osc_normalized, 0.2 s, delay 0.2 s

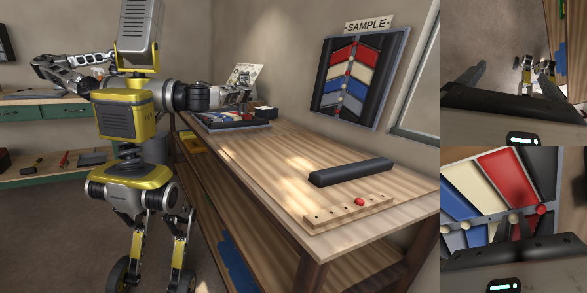R 604 -333 64, 0 0 -100, 57 -82 0, 20. L 301 296 158, 0 0 -100, 0 -100 0, 110. Base. Camera -680 -462 364, 90 18 -39, 21 -98 3

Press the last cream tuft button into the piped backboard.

[0.000, -0.002, -0.066, 0.000, 0.000, 0.000, 1.00, 0.000, 0.000, 0.000, 0.000, 0.000, 0.000, -1.00, 0.000, 0.000, 0.000]
